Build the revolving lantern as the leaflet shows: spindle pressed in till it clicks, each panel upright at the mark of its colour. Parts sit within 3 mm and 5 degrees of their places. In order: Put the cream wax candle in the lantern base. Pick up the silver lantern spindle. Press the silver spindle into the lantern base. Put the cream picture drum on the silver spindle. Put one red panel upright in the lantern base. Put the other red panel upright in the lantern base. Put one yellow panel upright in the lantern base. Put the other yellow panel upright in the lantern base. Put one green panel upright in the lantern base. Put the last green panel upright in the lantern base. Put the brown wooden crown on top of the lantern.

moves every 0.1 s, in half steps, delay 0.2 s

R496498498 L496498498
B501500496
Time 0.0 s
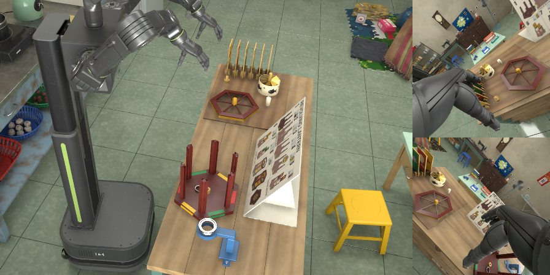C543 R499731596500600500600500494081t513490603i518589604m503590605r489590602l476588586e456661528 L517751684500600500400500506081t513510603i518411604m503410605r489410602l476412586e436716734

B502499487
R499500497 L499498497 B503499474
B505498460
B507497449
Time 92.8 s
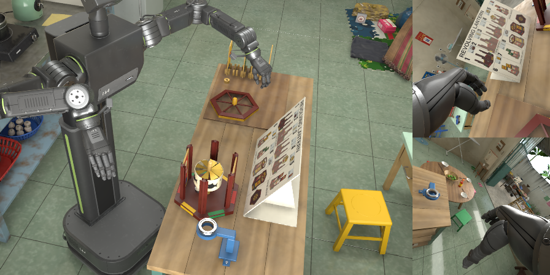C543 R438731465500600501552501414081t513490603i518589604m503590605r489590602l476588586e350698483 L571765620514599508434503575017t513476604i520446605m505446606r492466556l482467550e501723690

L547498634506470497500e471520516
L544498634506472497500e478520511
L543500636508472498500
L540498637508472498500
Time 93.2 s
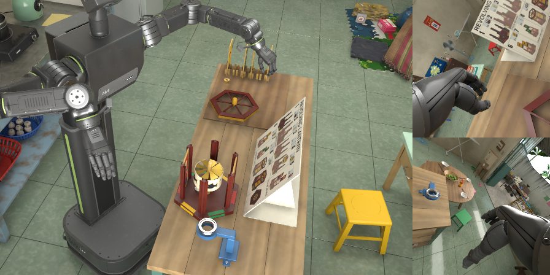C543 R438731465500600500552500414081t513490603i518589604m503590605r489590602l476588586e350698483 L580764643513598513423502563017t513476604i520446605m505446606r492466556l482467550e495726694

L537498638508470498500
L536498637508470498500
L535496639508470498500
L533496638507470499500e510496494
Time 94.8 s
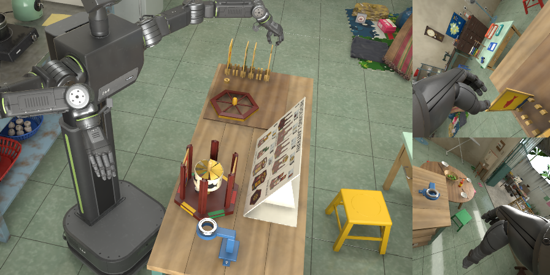C543 R438731465500600500552500414081t513490603i518589604m503590605r489590602l476588586e350698483 L596767708506596527403500523017t513476604i520446605m505446606r492466556l482467550e498724692

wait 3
L495496497
L496496495
hold
hold
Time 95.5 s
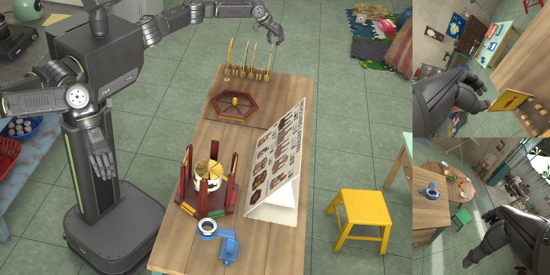C543 R438731465500600500552500414081t513490603i518589604m503590605r489590602l476588586e350698483 L596767707506596527403500523017t513476604i520446605m505446606r492466556l482467550e498724692

hold
L495508504
L494522508
L494542511501500498500
L495554509
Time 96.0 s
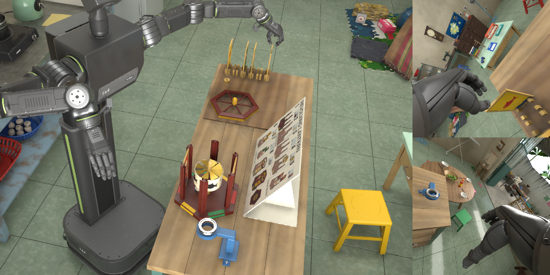C543 R438731465500600500552500414081t513490603i518589604m503590605r489590602l476588586e350698483 L596768707506596527403500523017t513476604i520446605m505446606r492466556l482467550e498724692

L497554505
L496542503
L497528501
L497516501
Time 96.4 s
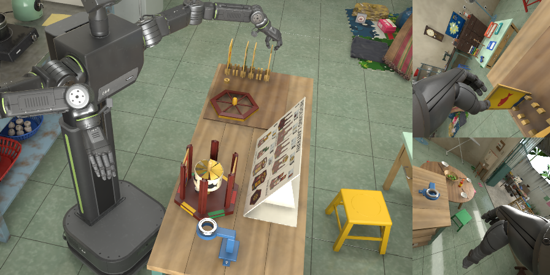C543 R438731465500600500552500414081t513490603i518589604m503590605r489590602l476588586e350698483 L596776709506596527403500523017t513476604i520446605m505446606r492466556l482467550e498725692

hold
hold
hold
hold
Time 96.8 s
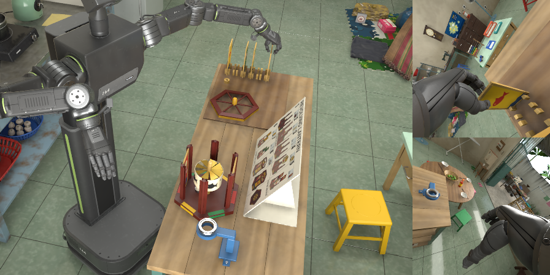C543 R438731465500600500552500414081t513490603i518589604m503590605r489590602l476588586e350698483 L596779709506596527403500523017t513476604i520446605m505446606r492466556l482467550e499725691

Lt500496500i500505500m500506499
hold
Lt500496500i500505500m500505500
Lt500496500i500505500m500504500
Lt500496500i500505500m500504500
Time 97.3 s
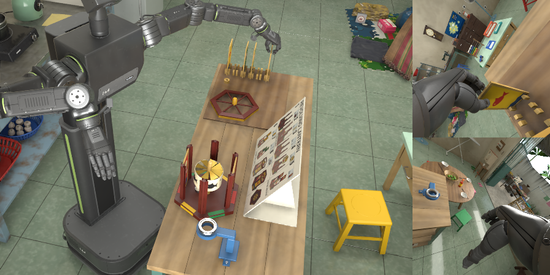C543 R438731465500600500552500414081t513490603i518589604m503590605r489590602l476588586e350698483 L596779709506596527403500523009t513472604i520450605m505451605r492466556l482467550e499725691

Lt500496500i500506500m500505500
Lt500499500i500505500m500505500
Lt500496499i499502499m500501499r500500499
Lt501490497i499503498m500502498r500500498l500500498
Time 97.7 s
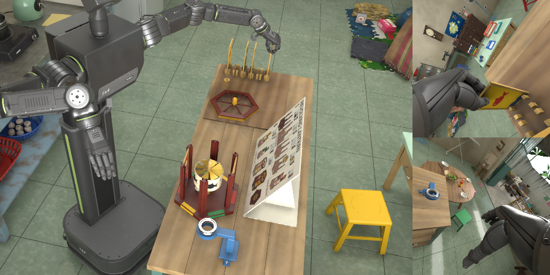C543 R438731465500600500552500414081t513490603i518589604m503590605r489590602l476588586e350698483 L596779709506596527403500523003t513470605i520455606m505455606r492466556l482467550e499725691

Lt502486495i499504497m500503497r500500497l501500498
L497486501
L496464500t501486495i498507497m499506498r500500498l501499498
L494434490t501487496m499507498r500500498
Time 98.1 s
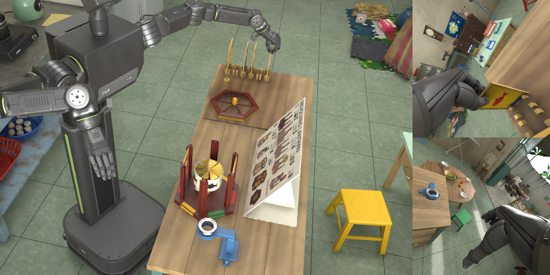C543 R438731465500600500552501414081t513490603i518589604m503590605r489590602l476588586e350698483 L596779709506596527403500523001t513469604i520456606m506455605r492466553l482467548e499725691

L492404477r500500498l500500498
L487386457e484506509
L481382438r500500498l500500498e484504509
L474392418500504500500e486504509
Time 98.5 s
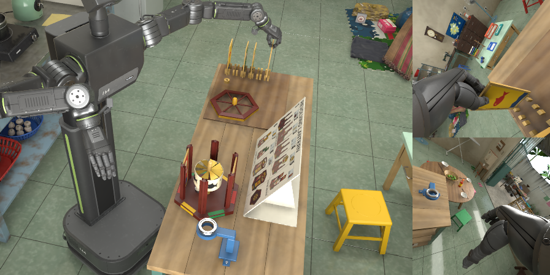C543 R438731466500600500552500414081t513490603i518589604m503590605r489590602l476588586e350698483 L595766705507596527403500523000t513468605i520455606m505455606r492466551l482467546e496725693

L467406401500510500500e486500509
L460424388500520500500r500499498l500499499e485506508
L454444378501530498500
L447462374501540498500
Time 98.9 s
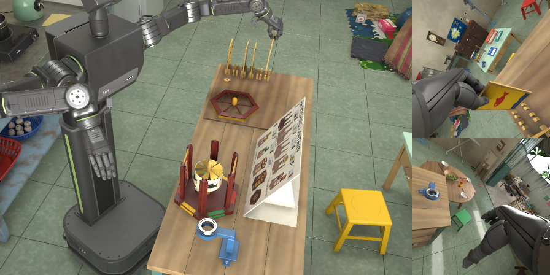C543 R438731465500600500552501414081t513490603i518589604m503590605r489590602l476588586e350698483 L591751690508596527404501527000t513468605i520455606m505455606r492466549l482466544e494725695

L444474371500546500500
L444480371500548500500r499499499l500499499
L444480371500550500500
L443482370500550500500
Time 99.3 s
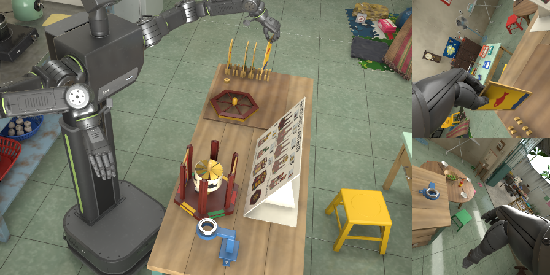C543 R438731465500600500552500414081t513490603i518589604m503590605r489590602l476588586e350698483 L584745672515595526411501546000t513468605i520455606m505455606r492465548l482465544e491726696

L443482370499550502500
L443484370497550501500
L442484371497550501500
L442484371498550499500
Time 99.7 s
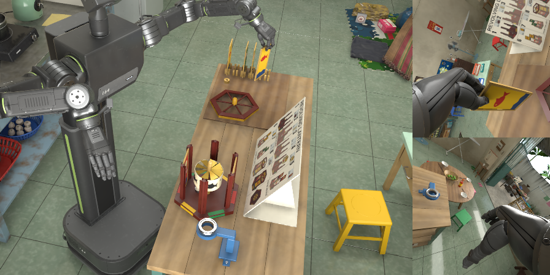C543 R438731465500600500552501414081t513490603i518589604m503590605r489590602l476588586e350698483 L576742651522595522427501568000t513468605i520455606m505455606r491464547l482464543e491726696

L443482370498550499500
L444482371498552499500
L444482371498552499500
L444484371498552499500
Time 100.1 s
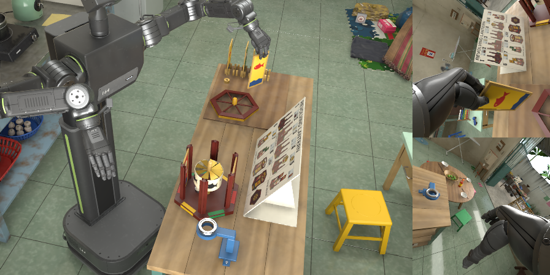C543 R438731465500600500552500414081t513490603i518589604m503590605r489590602l476588586e350698483 L567739627528595514451502587000t513468605i520455606m505455606r491464547l482464543e497722693

L444484371498550499500
L443484370497550501500
L443482372497550501500
L443482372497550501500
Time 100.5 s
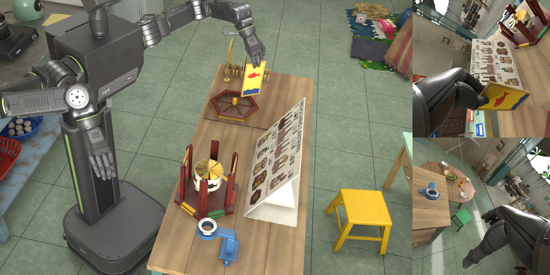C543 R438731465500600500552500414081t513490603i518589604m503590605r489590602l476588586e350698483 L559736606532595505478502597000t513468605i520455606m505455606r491464547l482464543e505717687

L443482372498550499500
L444482371498550499500e557454424
L444482371498550499500
L446482372498550499500
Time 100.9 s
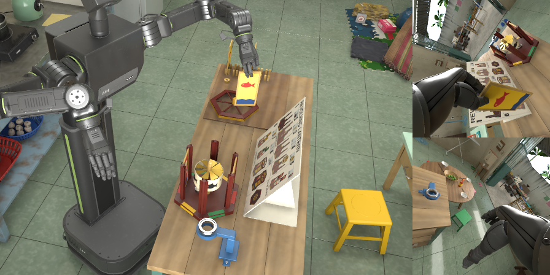C543 R438731465500600500552500414081t513490603i518589604m503590605r489590602l476588586e350698483 L550734585532594496505502600000t513468605i520455606m505455606r491464547l482464543e514711677

L443482372497550501500
L446484372497550501500m499507496r500499500
L446484372496550500500e541468386
L446488372496550500500e534472380
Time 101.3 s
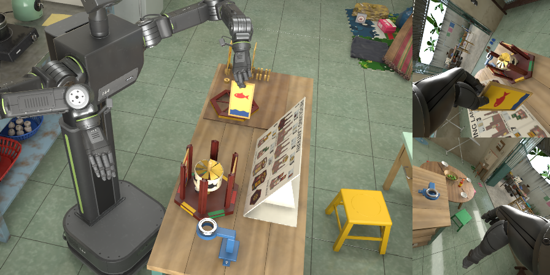C543 R438731465500600500552500414081t513490603i518589604m503590605r489590602l476588586e350698483 L542731563530594487533502594000t513468605i520455606m505455606r491464547l482464543e523704661

L446492372496550500500e528478375
L449494382496546498500
L456498400496540498500
L465502425497530501500
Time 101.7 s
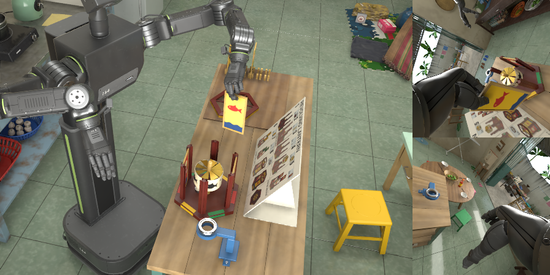C543 R438731465500600500552500414081t513490603i518589604m503590605r489590602l476588586e350698483 L534729542526594478557503582000t512468605i520455606m504456605r491464547l482464543e528700642

L476508451497518501500
L486512475497510501500
hold
hold
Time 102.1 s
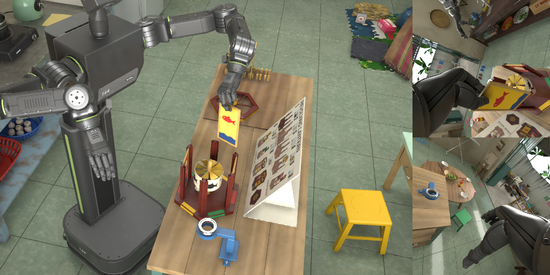C543 R438731465500600501552501414081t513490603i518589604m503590605r489590602l476588586e350698483 L529730532523594475568504573000t512468605i520455606m504456605r491464547l482464543e529700631

L499502502
hold
hold
hold
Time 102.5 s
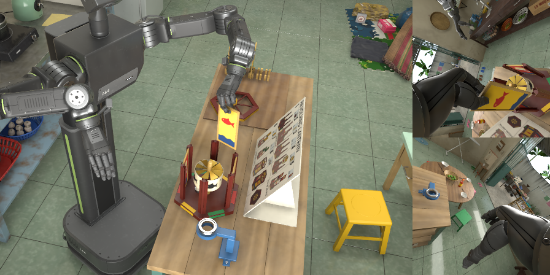C543 R438731465500600501552500414081t513490603i518589604m503590605r489590602l476588586e350698483 L529731531522594474568504573000t512468605i520455606m504456605r491464547l482464543e529701631

hold
hold
L500500504
L499500506
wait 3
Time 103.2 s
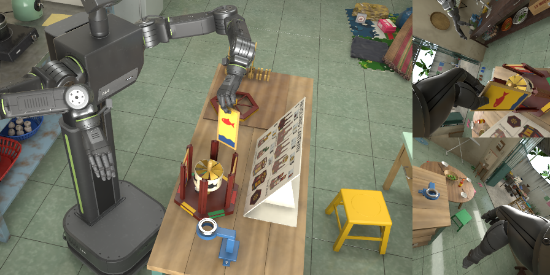C543 R438731465500600501552501414081t513490603i518589604m503590605r489590602l476588586e350698483 L529731531522594474568504573000t512468605i520455606m504456605r491464547l482464543e529701631

L500506504499504497500
L500512504499506497500
L500512504499508497500
L500508504
hold
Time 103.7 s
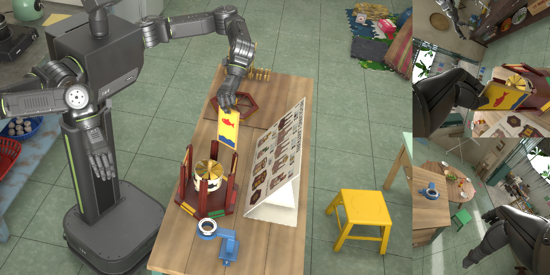C543 R438731465500600501552501414081t513490603i518589604m503590605r489590602l476588586e350698483 L529732532523594473570504571000t512468605i520455606m504456605r491464547l482464543e530702631

hold
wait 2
L498500499
L497504501
L496508503
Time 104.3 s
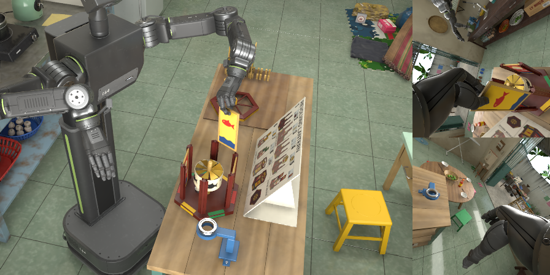C543 R438731465500600501552501414081t513490603i518589604m503590605r489590602l476588586e350698483 L529733532523593472571504570000t512468605i520455606m504456605r491464547l482464543e530702631

L492514507
L493516510
L498516504501500503500
L505516498503502504500
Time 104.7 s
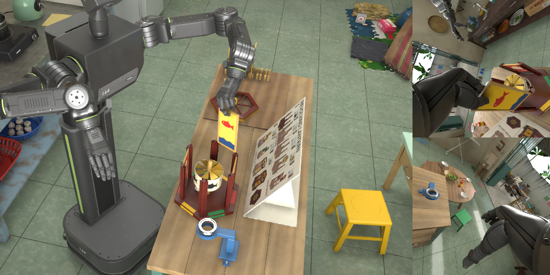C543 R438731465500600501552501414081t513490603i518589604m503590605r489590602l476588586e350698483 L529735532522593472571504570000t513468605i520455606m504456605r491464547l482464543e530703632

hold
L504506497504500502500
L500502500502500501500
hold
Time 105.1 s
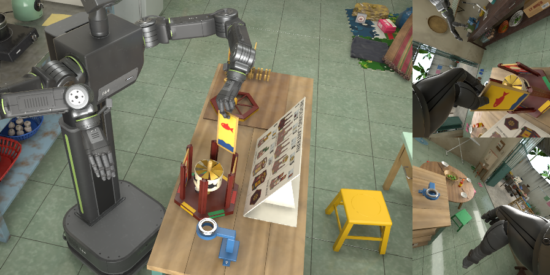C543 R438731465500600501552500414081t513490603i518589604m503590605r489590602l476588586e350698483 L529737532521594473572504570000t513468605i520455606m504456605r491464547l482464543e530704631

hold
hold
L502516496504500502500e499498488
L504538493505500503500t500487495m500506497
L504572493505498503500
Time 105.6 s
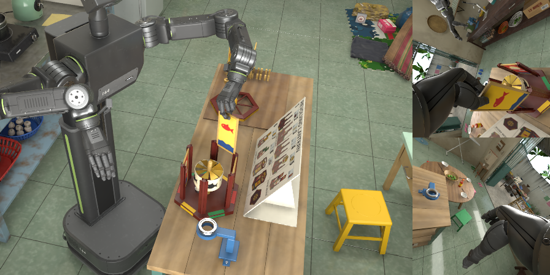C543 R438731465500600501552500414081t513490603i518589604m503590605r489590602l476588586e350698483 L529738531520594474572504570000t513468605i520455606m504456605r491464547l482464543e530704630

L502602496
L500620500e506550494
L498628504e505550491
L498626504
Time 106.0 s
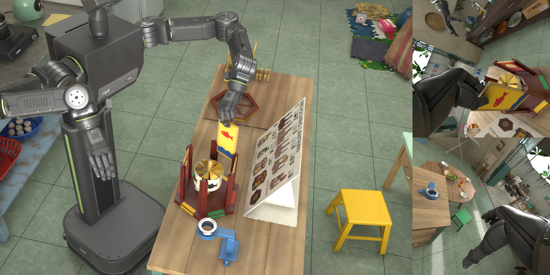C543 R438731465500600501552501414081t513490603i518589604m503590605r489590602l476588586e350698483 L530748530519595477571503570000t512469604i520455606m505456605r491464547l482464543e531708628

L498616504
L498592504
L496564503
L497538501
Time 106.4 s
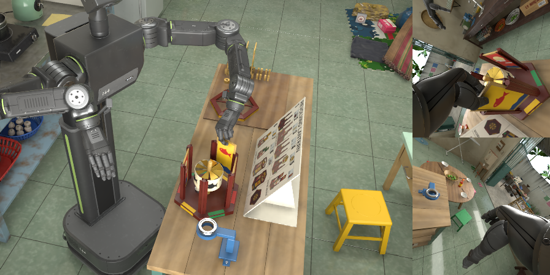C543 R438731465500600501552500414081t513490603i518589604m503590605r489590602l476588586e350698483 L530768530519595477571503570000t512469604i520456606m505456605r491464547l482464543e531716627

L499520502
hold
hold
hold
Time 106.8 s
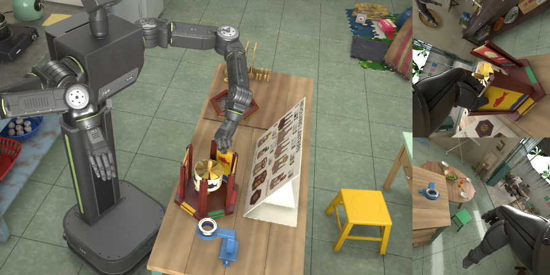C543 R438731465500600501552501414081t513490603i518589604m503590605r489590602l476588586e350698483 L530777530519595477571503570000t512469604i520456606m505456605r491464547l482464543e531721627

Lt500493498i499504499m500503499
L499498502t500501500i500501500m500501500
L499496502i500499500m500499500
L499490502t500501500i500498500m500498500
L499472502t500501500i500497500m500497500
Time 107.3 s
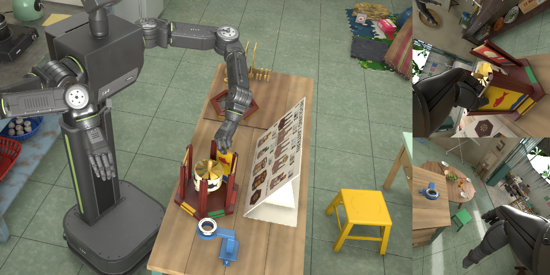C543 R438731465500600501552500414081t513490603i518589604m503590605r489590602l476588586e350698483 L530777530519595477571503570002t512470605i520455606m505456606r491464547l482464543e531721627

L500452509500498500500t500502500i500497500m500497500
L506438540502488501500t500507500i500491500m500492500r500502502l500502502e499462540
L517436575504476502500t500505500r500501502l500501502e496454580
L527452607503466504500i500495500r500502505l501502505
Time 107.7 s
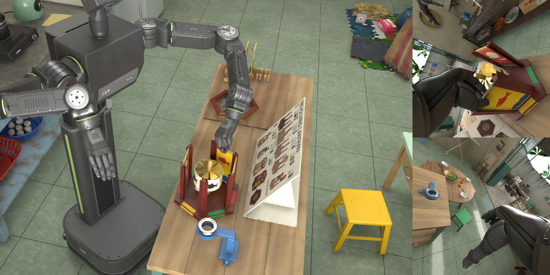C543 R438731465500600501552501414081t513490603i518589604m503590605r489590602l476588586e350698483 L530773531519595477570503571008t512472605i520452606m505452606r491464547l482465543e531718629

L532472626504460505500t501500500i500499500l500501503
L534488636503456506500i500500499
L533496638503456506500r500500502l500500501
L532498640503454506500l501500501
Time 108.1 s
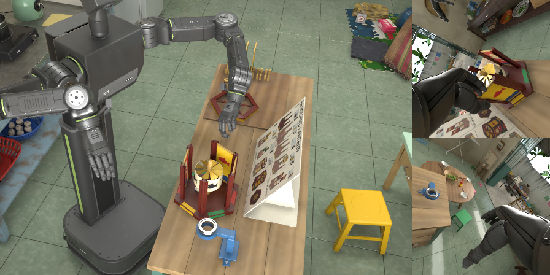C543 R438731465500600501552501414081t513490603i518589604m503590605r489590602l476588586e350698483 L534765545522596481558503581018t512476605i520445606m505446606r491466552l482467547e530713643

L530498639505454507500m501500500r500500502l501500501
L529498640505454507500r500500502l500500501
L528500639505456507500l500500501
L528500639503456506500l500500501
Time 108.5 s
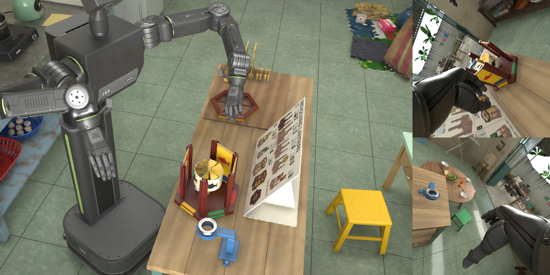C543 R438731465500600501552501414081t513490603i518589604m503590605r489590602l476588586e350698483 L540765570522597489533503594018t513476605i520445605m505446606r491466554l482467548e520715669

L527500641503454506500
L524498642503454506500l501500501
L523498644502454508500
L519498642501454507500e400526573
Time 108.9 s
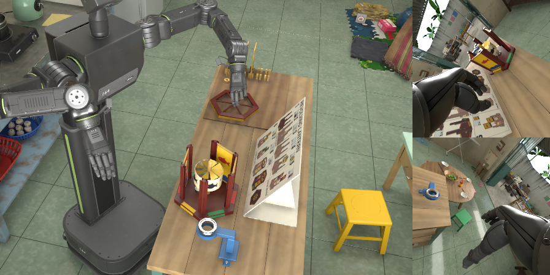C543 R438731465500600501552501414081t513490603i518589604m503590605r489590602l476588586e350698483 L544765593520598496508502600018t513476605i520445605m506446606r491466555l482467549e506719686

L519500644501454507500e400530564
L517500643501454507500
L514500644501454507500
L512498643501454507500
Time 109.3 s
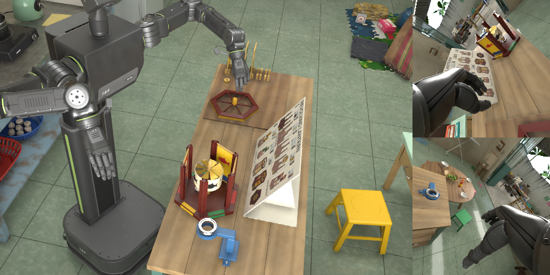C543 R438731465500600501552500414081t513490603i518589604m503590605r489590602l476588586e350698483 L548764616517599500482503598018t513476605i520445605m506446606r491466555l482467550e489723697

L510498643501454507500e411518532
L509498645499454506500e417518524
L506498646499454506500e419516520
L503498647499454506500e426512515
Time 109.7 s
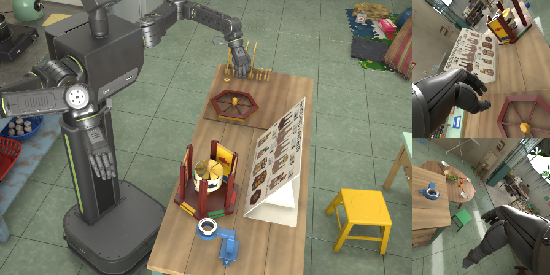C543 R438731465500600501552501414081t513490603i518589604m503590605r489590602l476588586e350698483 L550764639512599503457502590018t513476605i520445605m506446606r491466555l482467550e475726703

L501498648499454506500e433508512
L499498647499454506500e439508508
L497498646498454504500
L495498645498454504500
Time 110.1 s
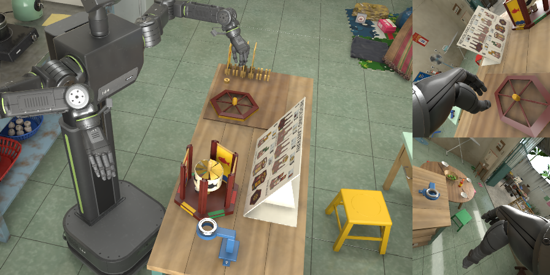C543 R438731465500600501552501414081t513490603i518589604m503590605r489590602l476588586e350698483 L550764662507600504436502577018t513476605i520445605m506446606r491466555l482467550e463728705

L495498645497454505500
L493498646497454505500
L493498646497454505500
L492500647496454503500
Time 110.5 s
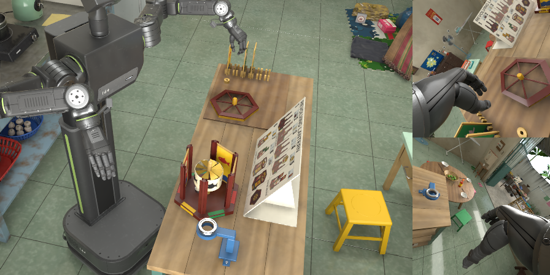C543 R438731465500600500552500414081t513490603i518589604m503590605r489590602l476588586e350698483 L549764686504600503418501558018t513476605i520445605m506446606r491466555l482467550e457728705

L492500643496454503500e491502500
L490502626497460501500
L491504602499468502500
L493510569499478502500
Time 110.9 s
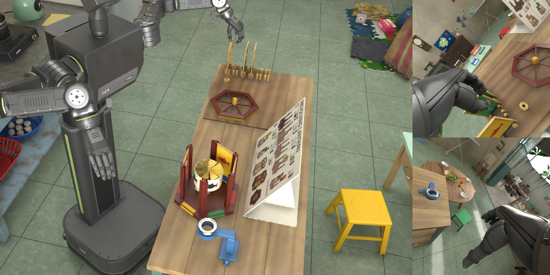C543 R438731465500600500552500414081t513490603i518589604m503590605r489590602l476588586e350698483 L548764706501600501408501538018t513476605i520445605m506446606r491466555l482467550e455728705

L496514541502486501500
L499514520
hold
L499504502
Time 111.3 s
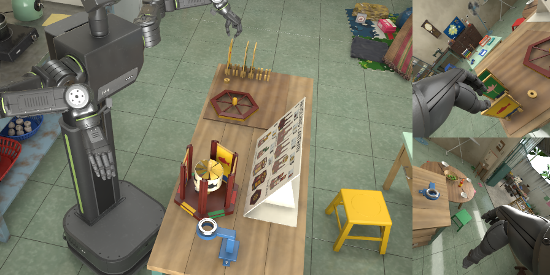C543 R438730466500600500552500414081t513490603i518589604m503590605r489590602l476588586e350698483 L547766720500600500403500523018t513476605i520445605m506446606r491466555l482467550e455729705

L497500501500500500500
hold
hold
hold
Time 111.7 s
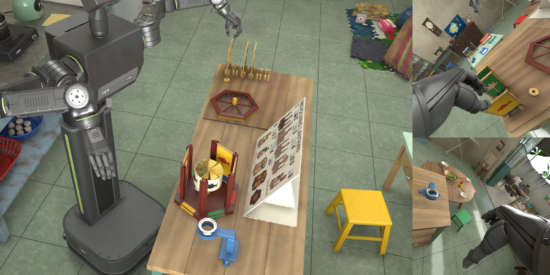C543 R438731466500600500552500414081t513490603i518589604m503590605r489590602l476588586e350698483 L547767720500600500403500523018t513476605i520445605m506446606r491466555l482467550e455729705

hold
hold
L499500497
L500500496
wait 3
L496522498
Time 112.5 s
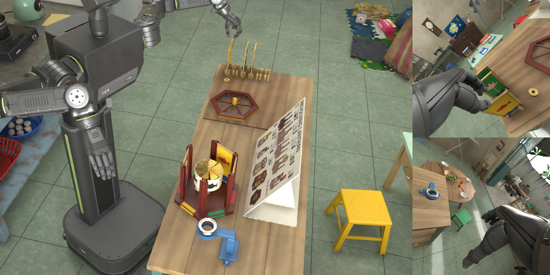C543 R438731466500600500552500414081t513490603i518589604m503590605r489590602l476588586e350698483 L547767720500600500403500523018t513476605i520445605m506446606r491466555l482467550e455729705

L497546496
L496562498
L498560499
L498546499
